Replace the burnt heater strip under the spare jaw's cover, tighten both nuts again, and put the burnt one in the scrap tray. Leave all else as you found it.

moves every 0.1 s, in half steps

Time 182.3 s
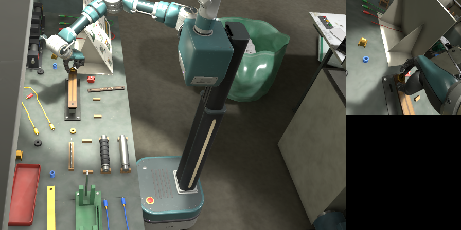C546 R439825613500600499546501589033t515523624i524571625m506571625r490540565l478539559e479745644

R504500497500388500500
R504498497500386500500e515464540
R504498497500386500500
R504498497500388500500
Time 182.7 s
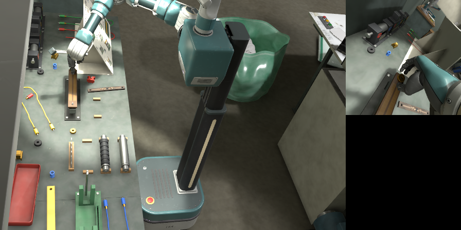C546 R439825612500600499478501598033t515523624i524571625m506571625r490540566l478539560e482738652

R504500499500388500500e537494577
R504500499500388500500
R504502499500388500500e558516598
R504500497500388500500
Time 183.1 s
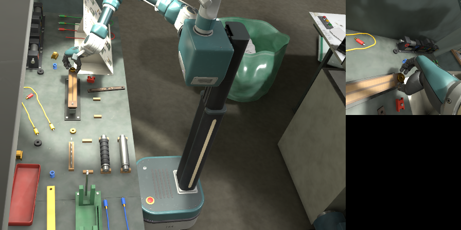C546 R440826612500600500410500544033t515523624i524571625m506571625r490540566l478539560e490737669

R502502500500394500500e567526587
R500498500498430500500
R500500502498472500500
hold
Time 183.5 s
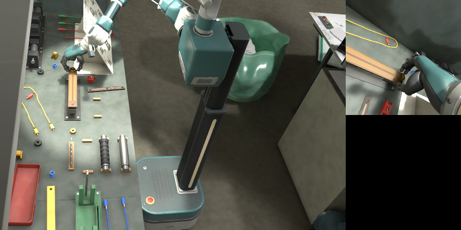C546 R440826613500600500400500495033t515523624i524571625m506571625r490540566l478539560e499740680

hold
hold
hold
Rt500502500i500498500m500498500
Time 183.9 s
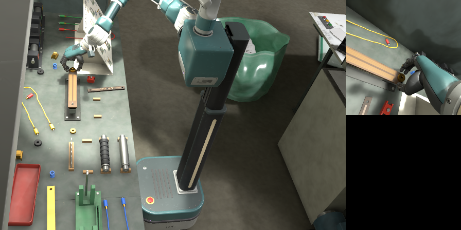C546 R440826612500600500400500495033t515523624i524571625m506571625r490540566l478539560e499740680

Rt500504500i500496500m500496500
Rm500496500
R502498500t500503500i500496500m500496500
Rt500503500i500496500m500496500
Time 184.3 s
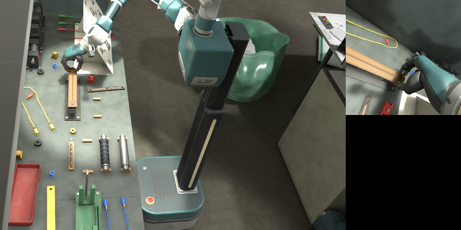C546 R440826613500600500400500495025t515527624i524567625m506567625r490540566l478539560e499740680

Rt500503500i500496500m500496500
Rt500503500i500496500m500496500
Rt500501500i499500500m501500500
Rt501507498i499497499m500498499r500500499l501500499
Rt501514496i499494498m500494497r500500497l501500497
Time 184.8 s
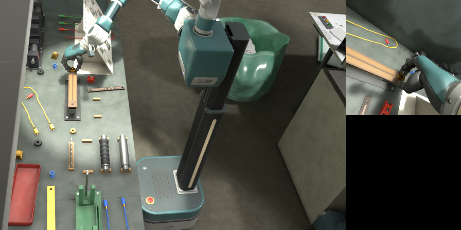C546 R440826613500600499400500495020t515529624i524564625m506564625r490540565l479539559e499740680

R502500500500504500500t502518494i499492497m499492496
R502500498500522500500r500500497l501500497
R502498498500546502500t501517495i498491498m500492497r500500497l501500497
R500498498500576502500m500493498
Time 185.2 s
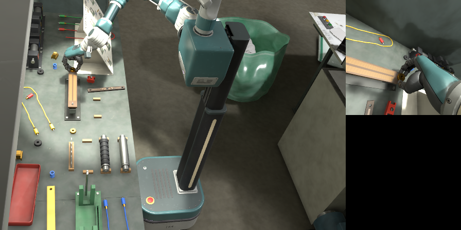C546 R440826613500600499401500517018t515530624i524563625m506563624r491540561l479539555e497741678

R500498498500598500500r499500497l500500498
R500498498502612500500r499500497l500500498e443516422
R500498498502614500500
R500498498502614502500r500501498l500501498
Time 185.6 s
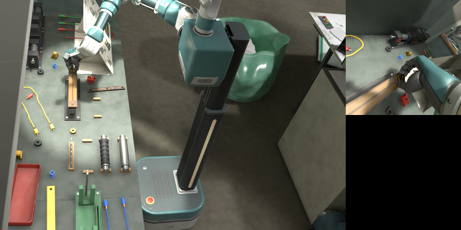C546 R440826612500600499433501574018t513530624i523562625m506563625r490540558l479539553e487745664

R500498500502614500500
R500498500502614500500e471524432
R500500500500614500500t505518494r500501499l500501499e473506433
R500498500500614502500e478492441
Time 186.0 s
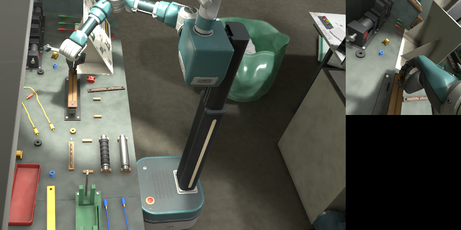C546 R440826612500600500516500599018t513530624i523562625m506563625r490541557l478541552e481749650

R500498502500614500500e484486448
R500498502500616500500r500502499l500501499
R500498502500616500500
R500500502500614502500
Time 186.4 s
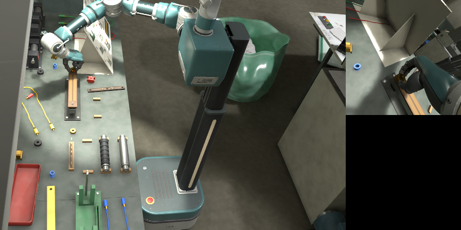C546 R439826612500600500582500558018t514530624i523563625m506563625r490543556l478542551e479749643

R500500502500614502500
R502500502498614502500
R503500504498616502500e516512548
R503500504498616502500t505517495i499492497m500492497
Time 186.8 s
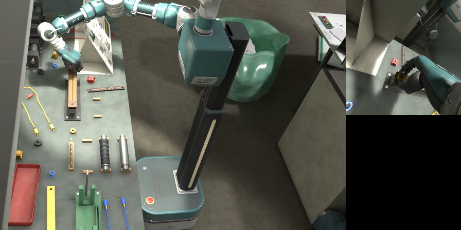C546 R439826613500600500600500492018t514530624i523563625m506563625r490543556l478542550e481754648

R503500504500608502500
R502500502498572500500
hold
hold
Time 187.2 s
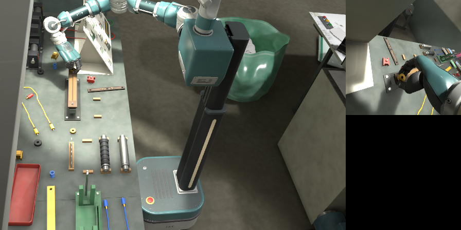C546 R439826613501600500583499444018t514530624i524563625m506563625r490543556l478542550e485754658

R502500502500500502500
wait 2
R502498502t502508498i499496499m500496499
R502496502t501500500i500499500m500499500
Rt500499500i500501500m500501500
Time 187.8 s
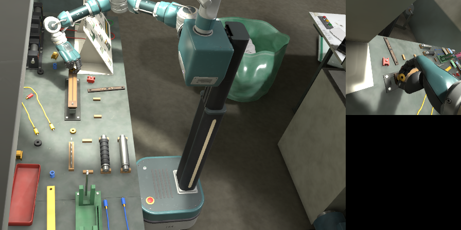C546 R439826613500600500583500444020t514529624i524564625m506564625r490543556l478542550e485754659

R502498502500496502500t500499500i500502500m500502500
R502498502500478502500t500498500i500502500
R502496500500454500500t500497500i500503500m500502500
R499496496500424500500t500495500i500505500m500504499r500498504l500498503
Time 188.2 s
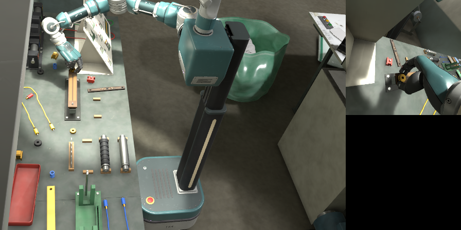C546 R440825614500600500593500463025t514527624i524567625m506568626r490543556l478542551e484754656

R499496496500400500500m501505499l500499503
R501498496500388500500t501497500m501503500r500498507l501498506
R502498498500386500500l501499503
R502498498500386500500e486476466
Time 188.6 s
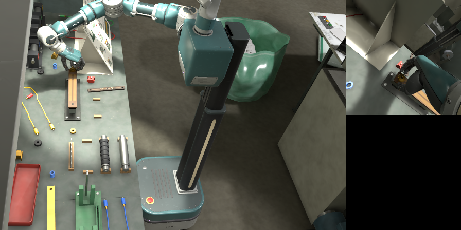C546 R439825613500600499592501538032t515523624i524570625m507571625r490541563l479540556e480752645

R502498498502386500500r500500502l500500502
R503498495502386500500r500500502
R504498497500388500500
R504500497500388500500r500500502l500500502
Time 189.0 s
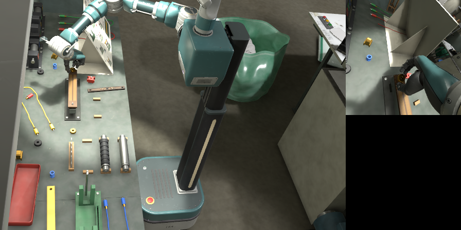C546 R439825613499600500537501593033t515523624i524570625m507571625r490541565l478540558e479746645

R504500497500388500500
R504498497500388500500
R504498497500388498500e520464549
R504498499502386500500
